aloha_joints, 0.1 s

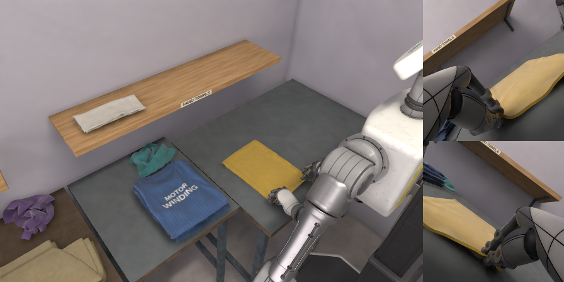R joints 13 39 -97 110 -65 -84 110, 347 -93 23, 57 7 -82, 81 9 58, 0, tips 17 44 136, 29 53 135, 6 56 137, -11 51 132. L joints -2 39 -78 110 -73 -66 104, 346 102 22, 57 -8 -82, -81 10 -57, 0, tips 17 -40 135, 25 -55 136, 6 -54 136, -11 -51 132. Torso joints 813. Base. Camera -147 858 1139, 57 -47 -67, -63 -77 0
[-0.038, 0.688, -1.364, 1.916, -1.268, -1.159, 1.819, 0.00, 0.017, -0.040, 0.135, 0.025, -0.055, 0.136, 0.006, -0.054, 0.136, -0.011, -0.051, 0.132, 0.234, 0.685, -1.696, 1.921, -1.128, -1.460, 1.912, 0.00, 0.017, 0.044, 0.136, 0.029, 0.053, 0.135, 0.006, 0.056, 0.137, -0.011, 0.051, 0.132, 0.813, 0.000, 0.000, 0.000]

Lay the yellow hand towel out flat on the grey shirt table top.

[-0.036, 0.692, -1.359, 1.928, -1.237, -1.153, 1.798, 0.00, 0.019, -0.057, 0.129, 0.024, -0.048, 0.133, 0.007, -0.052, 0.134, -0.011, -0.055, 0.132, 0.234, 0.692, -1.693, 1.930, -1.114, -1.454, 1.909, 0.00, 0.019, 0.061, 0.130, 0.024, 0.048, 0.133, 0.006, 0.052, 0.134, -0.011, 0.055, 0.132, 0.813, 0.000, 0.000, 0.000]
